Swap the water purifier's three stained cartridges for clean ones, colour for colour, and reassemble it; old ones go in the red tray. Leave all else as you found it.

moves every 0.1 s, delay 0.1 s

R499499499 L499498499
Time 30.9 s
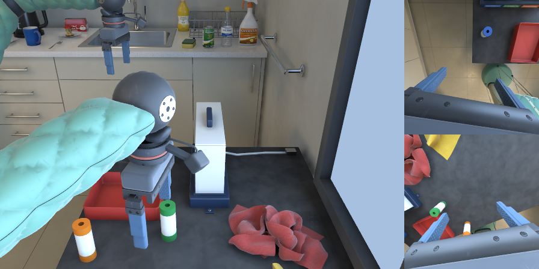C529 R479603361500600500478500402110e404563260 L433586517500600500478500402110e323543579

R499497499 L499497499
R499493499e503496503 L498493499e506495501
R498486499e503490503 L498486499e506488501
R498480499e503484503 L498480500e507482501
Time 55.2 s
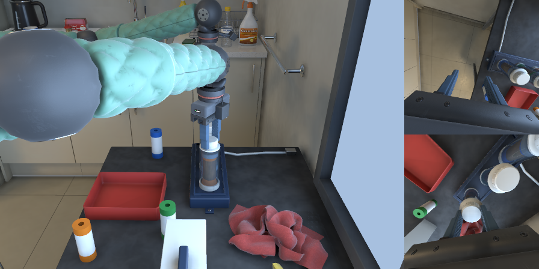C529 R505616447500600500548500588041e454531333 L505601533500600500500500400059e389580572

R498498499500446501500
R498498499500445501500
R498498498500444500500
R498498498500444500500e503514507
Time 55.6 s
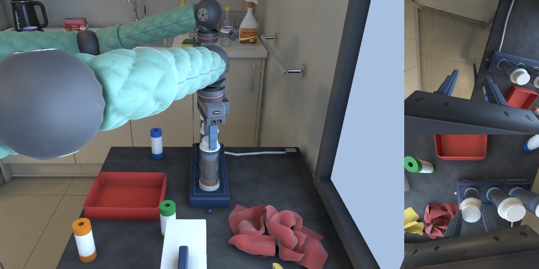C529 R505615447501600500468500595041e454535332 L505601533500600500500500400059e389580572

R498498498500445500500
R498498498499445500500
R499498498499446500500
R499498498499445500500
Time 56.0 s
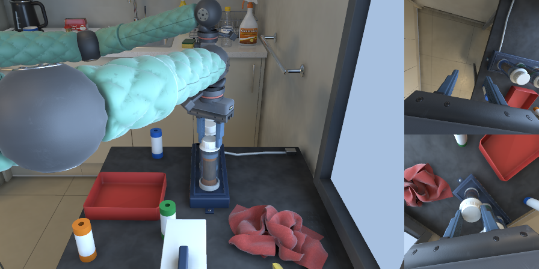C529 R505615447500600500408500540041e455539331 L505601533500600500500500400059e389580572

R499498498500445500500
R499498498500445500500e502511508
R500498497500445500500
R500498498500445500500
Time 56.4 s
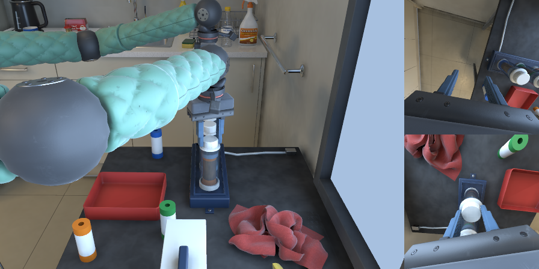C529 R505615447500600500409500458041e455542331 L505601533500600500500500400059e389580572

R500498498500446499500
R500498498500446499500e502509509
R500498498500446499500
R500498498500445499500
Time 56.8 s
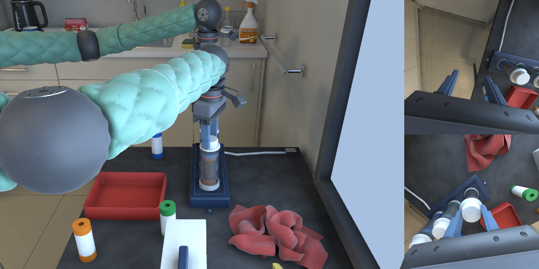C529 R504615447500600500469500405041e455544330 L505601532500600500499500400059e389580572

R500498498500445499500
R500498498500446499500
R500498499500449499510e501506508
R500498499500468500500
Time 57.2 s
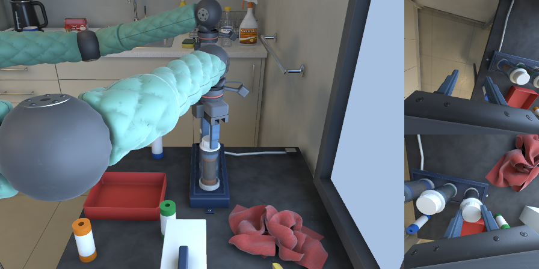C529 R504615447500600500550500413041e456547330 L505601532500600500499500400059e389581572

R500499499500488500500
hold
R499499499500504499500
R499498499500524499500
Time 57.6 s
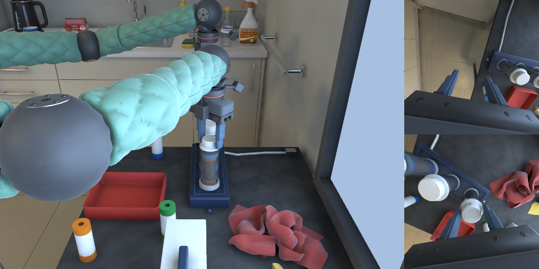C529 R505615447500600500573500431051e456547330 L505601532500600500499500400059e389581572

R498498499500544500500
R498498499500553500500
R499498499500555500500
R499498499501555500500e501501508
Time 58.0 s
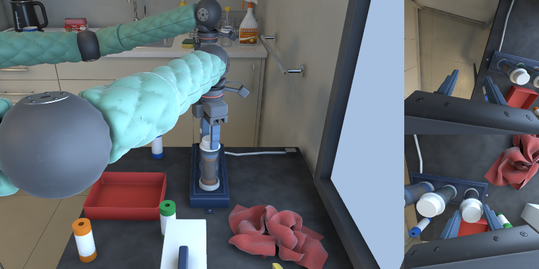C529 R505615447500600500526500403051e456546330 L505600532500600500499500400059e389581572

R499498499501556500500
R499498499500556500500
R499499499500554500500e501499511
R499498499500554499500
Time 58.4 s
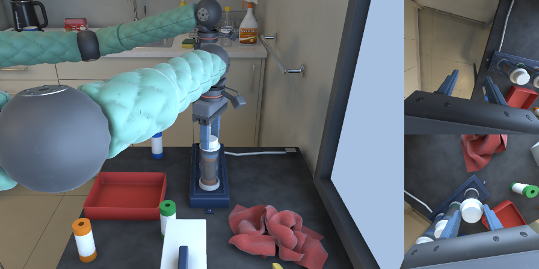C529 R505615447500600500454500411051e455544330 L505601532500600500499500400059e389580572

R499497499500556499500
R499499499501555500500
R499499499501555500500
R499498498500554500500e501498511
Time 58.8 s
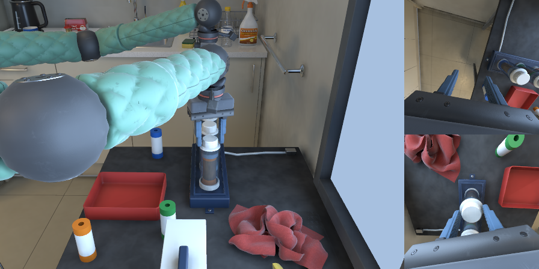C529 R505615447500600500401500485051e455541331 L505601533500600500499500400059e389581572

R499498499500554500500
R499498499500555500500
R499499499500555500500
R499498499500556500500e500497510
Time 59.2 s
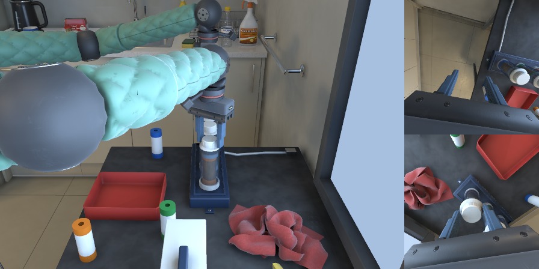C529 R505615447500600500421500562051e455538332 L505601533500600500499500400059e389580572

R499498499500554500500
R499498498500554499500
R499498499500554499500
R499498499501555500500
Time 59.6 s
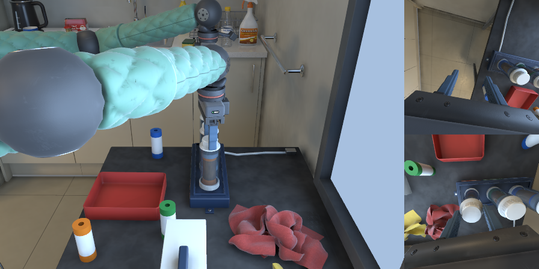C529 R505615447500600500483500599051e454534333 L505601533500600500499500400059e389580572

R499498499501551500500e500497511
R499498498500532500500
hold
hold
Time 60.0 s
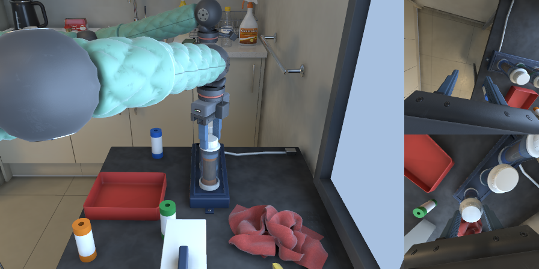C529 R505615447500600500559500581051e453530333 L505601532500600500499500400059e389581572

R499498499500500500460
R499498499500500500460
R499498499500500500460
R499498499500500500490
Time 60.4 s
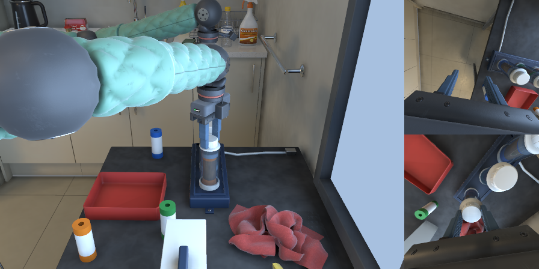C529 R505615447500600500560500580041e453530334 L505601533500600500500500400059e389581572

R499498499500499500490
R499498499500499500490
hold
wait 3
R498498499500477500500
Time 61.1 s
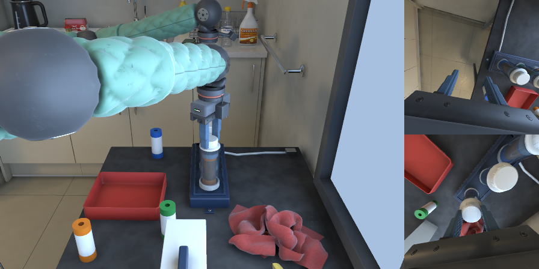C529 R505615447500600500559500580041e453530334 L505601532500600500499500400059e389581572

R498498499500454500500
R499498499500446500500
R498498499500444500500
R498498498500444500500e503515505
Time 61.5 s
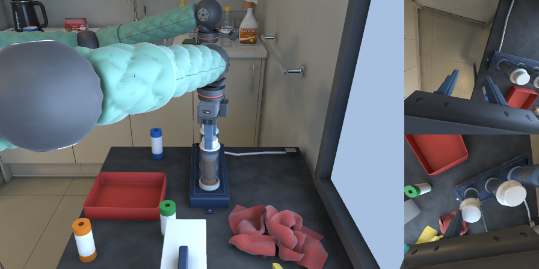C529 R505615447500600500509500600041e454533333 L505601532500600500499500400059e389581572

R498498498500445500500
R498498498500445500500
R499498498500444500500
R499498498500445500500
